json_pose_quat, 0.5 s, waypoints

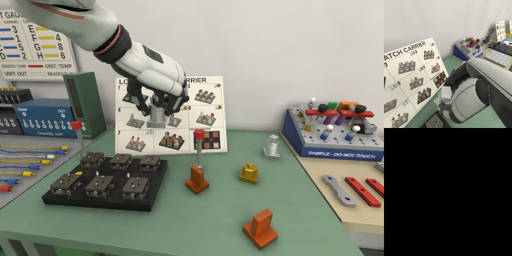R 566 40 1042, 45 23 -86, 49 -87 2, 33, tips 21 37 176, 33 92 178, 9 92 178, -14 61 79, -31 60 72. Base. Camera 127 -115 1180, 91 13 -40, 14 -99 -1
{"arm": {"position": [0.566, 0.040, 1.042], "rotation": [0.057, -0.933, -0.249, -0.254], "gripper": 0.033, "thumb": [0.021, 0.037, 0.176], "index": [0.033, 0.092, 0.178], "middle": [0.009, 0.092, 0.178], "ring": [-0.014, 0.061, 0.079], "little": [-0.031, 0.060, 0.072]}, "base": [0.000, 0.000, 0.000]}

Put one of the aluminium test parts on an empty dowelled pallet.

{"arm": {"position": [0.560, 0.232, 0.999], "rotation": [0.071, -0.928, -0.271, -0.247], "gripper": 0.018, "thumb": [0.024, 0.058, 0.171], "index": [0.032, 0.081, 0.175], "middle": [0.009, 0.084, 0.175]}}
